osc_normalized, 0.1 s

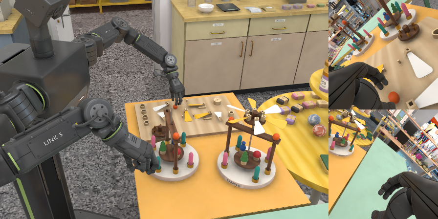R 454 -250 335, 0 0 -100, 99 17 0, 30, tips 12 18 104, 20 61 105, 6 60 105, -8 34 55, -18 33 50. L 368 510 60, 0 0 -100, -68 73 0, 32, tips 12 -17 104, 20 -62 105, 5 -62 105, -8 -33 55, -18 -33 50. Base. Camera 668 -802 909, -22 80 -56, 97 26 -1

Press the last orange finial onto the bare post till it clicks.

[0.000, 0.000, 0.000, 0.000, 0.000, 0.000, 0.26, 0.000, 0.000, 0.000, 0.000, 0.000, 0.000, 0.000, 0.000, 0.000, 0.000, 0.000, 0.000, 0.000, 0.000, 0.000, 0.001, 0.001, -0.033, 0.000, 0.000, 0.000, 0.20, 0.000, 0.000, 0.000, 0.000, 0.000, 0.000, 0.000, 0.000, 0.000, 0.000, 0.000, 0.000, 0.000, 0.000, 0.000, 0.000, 0.000, 0.000]
